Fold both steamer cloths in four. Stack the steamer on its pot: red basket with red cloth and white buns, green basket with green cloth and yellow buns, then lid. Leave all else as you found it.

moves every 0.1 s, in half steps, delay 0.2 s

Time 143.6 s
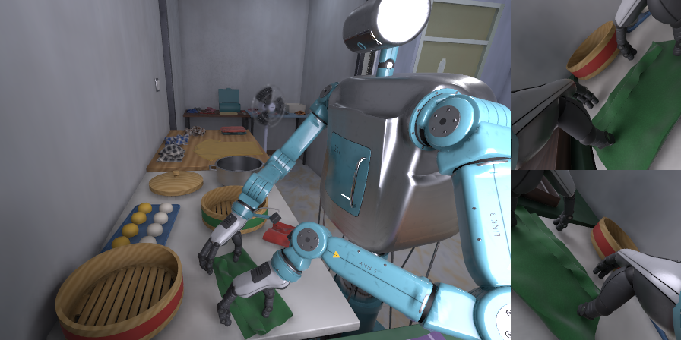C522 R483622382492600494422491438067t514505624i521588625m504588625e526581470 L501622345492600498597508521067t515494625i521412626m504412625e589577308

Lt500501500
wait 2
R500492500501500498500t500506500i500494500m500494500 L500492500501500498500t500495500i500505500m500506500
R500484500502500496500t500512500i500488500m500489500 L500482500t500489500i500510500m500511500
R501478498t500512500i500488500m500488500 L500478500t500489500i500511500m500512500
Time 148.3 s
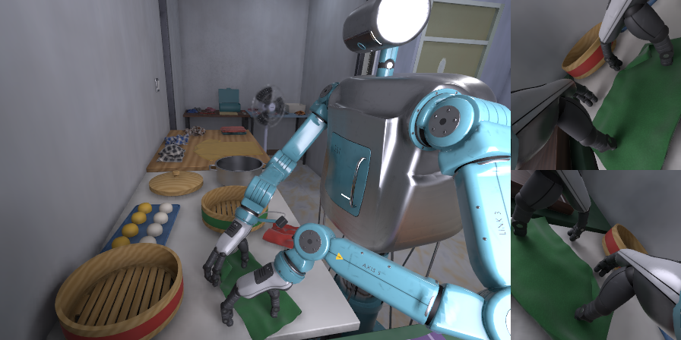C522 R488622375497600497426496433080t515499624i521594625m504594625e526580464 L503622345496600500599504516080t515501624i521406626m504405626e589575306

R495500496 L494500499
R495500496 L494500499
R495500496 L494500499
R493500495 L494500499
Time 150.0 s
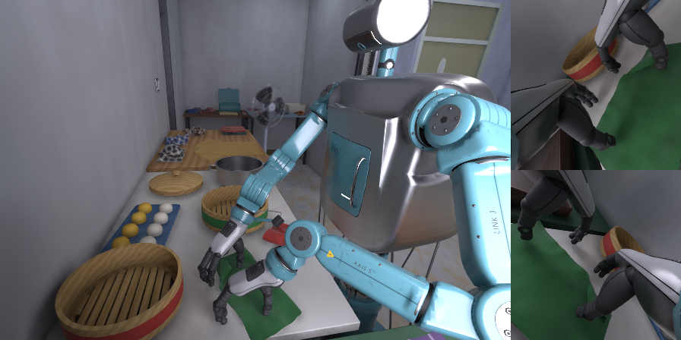C522 R486619372498600498426497433069t515504624i521589625m504589625e524578460 L500619345497600500599503514069t515495624i521411626m504410626e585575306

R502496505499506502500t500510500i500488500m500488500 L499482502500510500500t500495500m500508500
R504498506500506500500t500510500i500488500m500488500 L497484501500512500500t500495499i500504499m500502499
R505500509500506500500t500509500i500488500m500488500 L497484501500512500500t500501500i500502500m500502500
R504498511499508502500t500510500i500495500m500495500 L499484502499514497500t500498500i500503500m500503500
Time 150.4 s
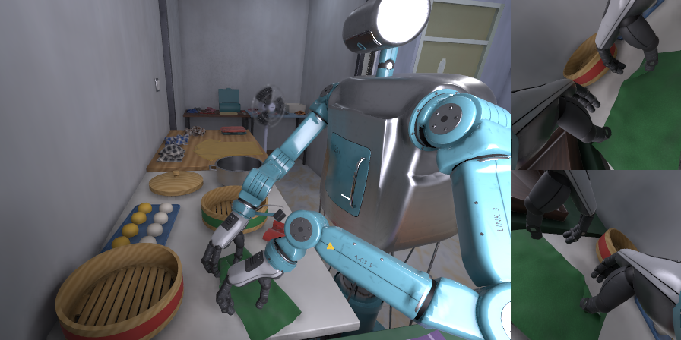C522 R486616373497600497424496435041t515517624i521573625m504574625e523578461 L500614345498600500600502509042t515482624i521424626m504425626e584572304

R503500512499510502500t500504500m500499500 L498486504499516497500t500498500i500502500m500501500
R505500513499510502500t500506499i500494499m500497499 L497488503500516500500t501486498i500509499m500504499
R506500516499510502500t500501500i500498500m500497500 L497490503502518501500t500498500i500501500m500501500
R508498517499510502500t500503499i500498499m500499499 L499490502501518498500t500494499i500505499m500504499
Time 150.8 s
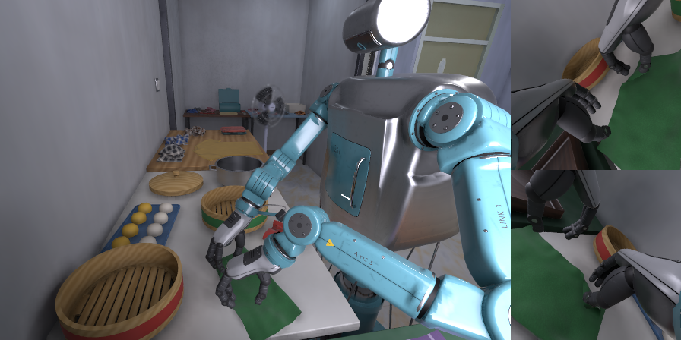C522 R487616375496600497420495440021t515528625i521564625m504564625e525579462 L499611345499600500600501499038t515480624i521428625m504427625e583570301

R507500518499512502500t501512497i500494498m500497499 L499492502501520498500t499505501i500497500m500500501
R507500518499512502500t500501500i500500501m500499500 L497494501500520500500
R505500518499510502500t500505499i500496500m500497500 L497494501500518500500i500497501
R507500518499510502500t499496502i500504501m500501501 L497496501500518500500
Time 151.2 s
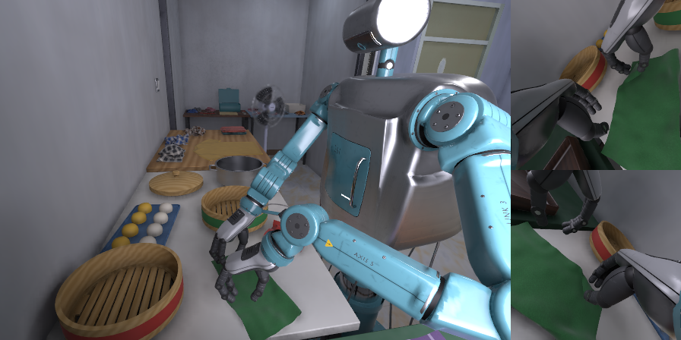C522 R488616378494600496416493446013t516532623i521560624m504562624e527581465 L499609346500600500599500485028t516474623i521432625m504430625e582567299

R507500518499512502500 L497496501500518500500
R507500518499512502500 L497498501500518500500
R505500518500510500500 L497498501500518500500
R503500512500506500500
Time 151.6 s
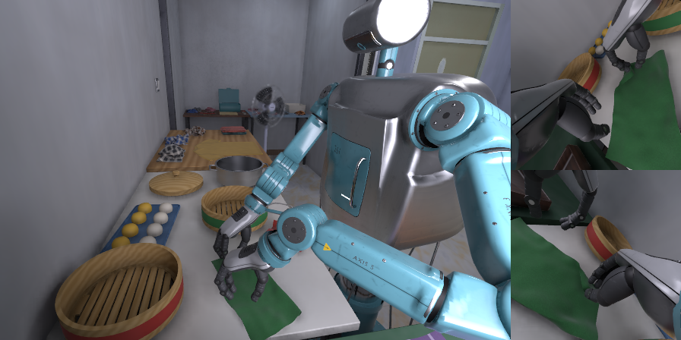C522 R490616382493600496412491453012t515533624i521560625m504561625e529583467 L498608346500600500596500472034t515478624i521429626m504429626e581564298

hold
hold
hold
R498504490500510500500
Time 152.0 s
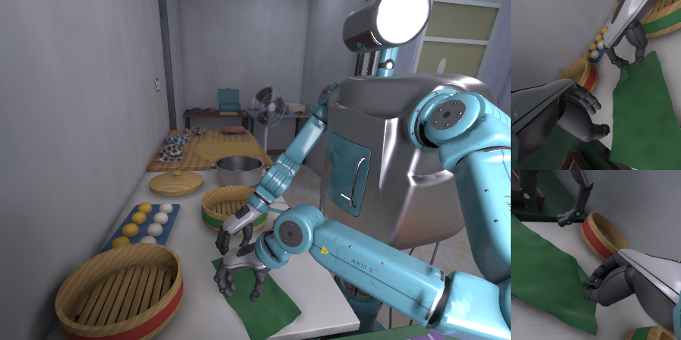C522 R491616385492600496410491457014t515532625i521562625m504561625e530584468 L498608346500600500594500465034t515478624i521429626m504429626e581563297

R496506483500520500500
R499510478500526500500e510496456
R498514480500528500500e502490460
R497518486500524500500e498490469
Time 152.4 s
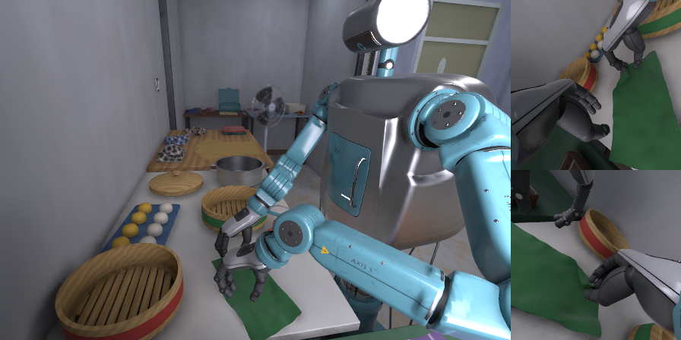C522 R490616383492600497407491465014t515532625i521562625m504561625e531584465 L498608346500600500594500465034t515478624i521429626m504429626e581563297

R498520495500520500500e497494481
R498520499500514500500e498496490
R499520502500508500500e495496496
L500500500
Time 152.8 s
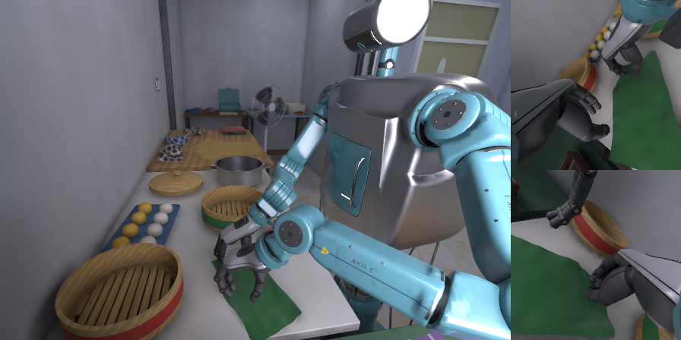C522 R490620380492600498402492481014t515532625i521562625m504561625e531583458 L498608346500600500594500465034t515478624i521429626m504429626e581563297

R500504500
hold
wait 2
R496502498501500498500t500494499i500505500m500505500
R494502499502500496500t500487499i500510500m500511500e486490498
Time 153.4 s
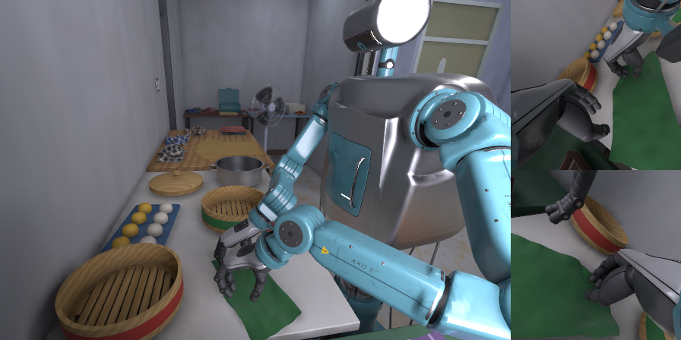C522 R490622380492600498402492483014t515532625i521562625m504561625e531582458 L498608346500600500594500465034t515478624i521429626m504429626e581563297

R492502499t501480499i500515500m500513500e478486499
R492500499501500498500t501474498i500517500m500515500e480486500
R492500499499500497500t501471497i500518500m500516500e485488500
R492500499499500497500t501473497i500515500m500516500e485488500
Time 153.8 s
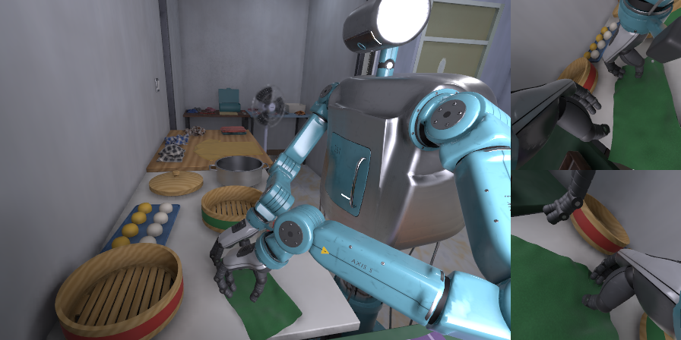C522 R488622380493600499402493483039t515518624i521574625m504573625e529581458 L498608346500600500594500465034t515478624i521429626m504429626e581563297

R492500499501500498500t500486499m500511500e485488500
R494500499501500498500t499503502e486488498
R492500499t499510503e485488500
R492500499t499510502e485488500
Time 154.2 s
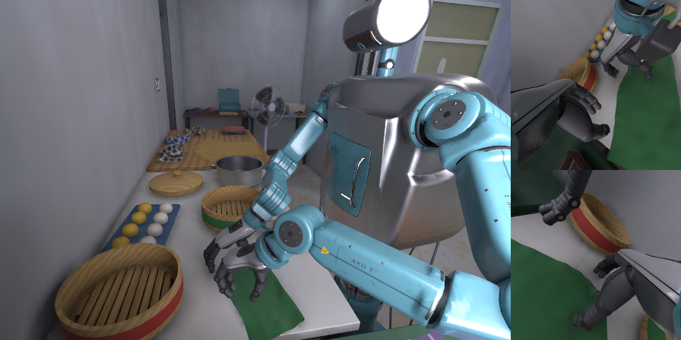C522 R487622380495600499402495483085t516491622i521591625m504590625e525578457 L498608346500600500594500465034t515478624i521429626m504429626e581563297

R492500499501500498500e486488498
R492500499t500504501e487488499
R492500499t500503500e487488499
R492500499e487486499
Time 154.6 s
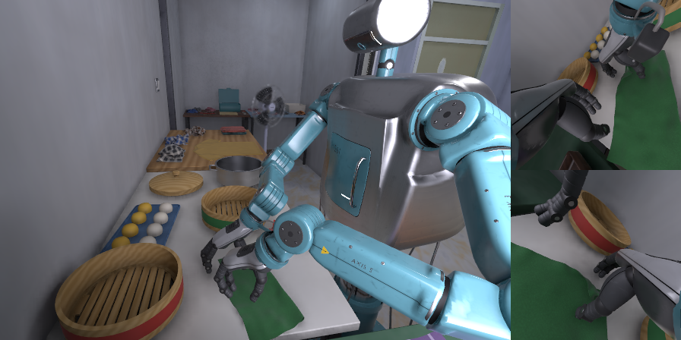C522 R485622380496600500401496483075t515501624i521591625m504591625e522576457 L498608346500600500594500465034t515478624i521429626m504429626e581563297

R494500499t500502500e487486499
R492500499e489488500
R494500499499500497500t500500501e492492499
R492500499t500499500
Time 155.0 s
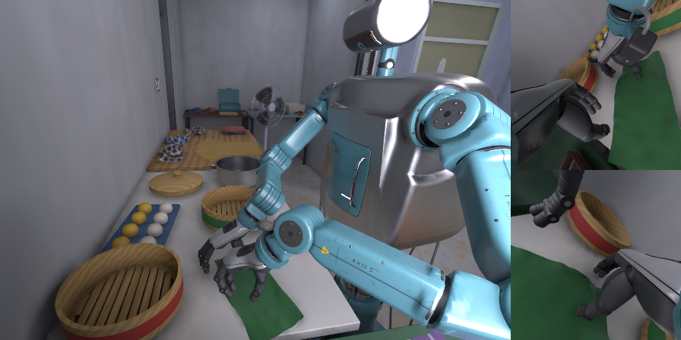C522 R484622379496600500401496483072t515503624i521591625m504591625e520573457 L498608346499600500594500465034t515478624i521429626m504429626e581563297

R492500499
R493500497
R493500497
R494500499e490490498
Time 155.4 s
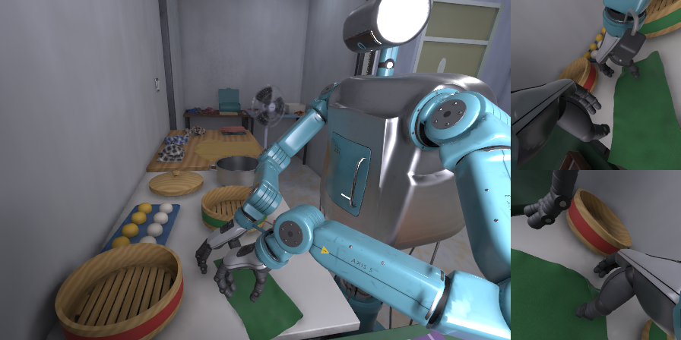C522 R482622379497600499401497483073t515502624i521591625m504591625e519572457 L498608346500600500594500465034t515478624i521429626m504429626e581563297

R496500500
hold
hold
hold
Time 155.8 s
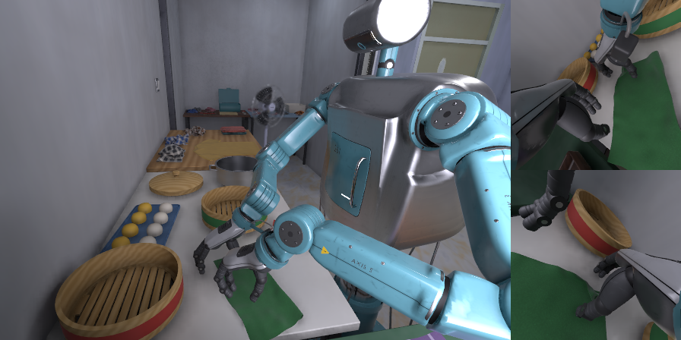C522 R481622379497600499401497483074t515502624i521591625m504591625e517570457 L498608346500600500594500465034t515478624i521429626m504429626e581563297

R500490500t500506500i500494500m500494500
R502482501t500511500i500489500m500489500
R502478501t500512500i500488500m500488500
R503482503501502503500t500511500i500488500m500488500
R505486504501504503500t500510500i500488500m500488500
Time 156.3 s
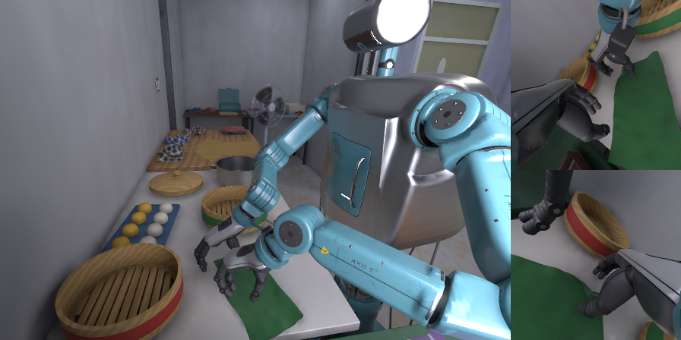C522 R481620379497600499401497483059t515509624i521584625m504583626e517570457 L498608346500600500594500465034t515478624i521429626m504429626e581563297

R508492508499506502500t500510500i500488500m500488500
R509494508500506500500t500509500i500488500m500487500
R509496510499508502500t500510500i500495500m500494500
R510498511499508502500t500509500i500494500m500495500
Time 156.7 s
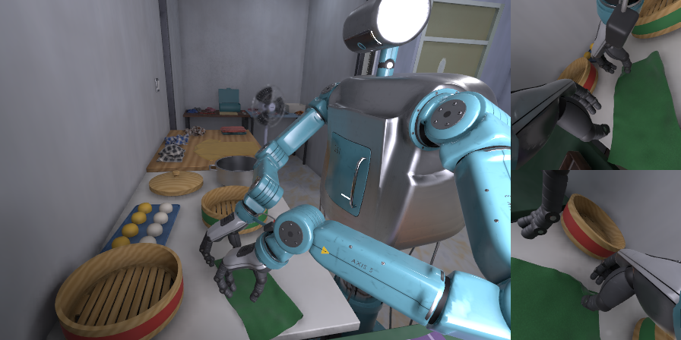C522 R482617380496600499401496486032t515521625i521569626m504569626e517570457 L498608346500600500594500465034t515478624i521429626m504429626e581563297

R510500511501508503500t500505499i500495499m500497499
R510502511501508503500t500501500i500497500m500498500
R511502509499508502500t500502499i500498499m500498499
R511504509500506500500t501510497i500494498m500497498
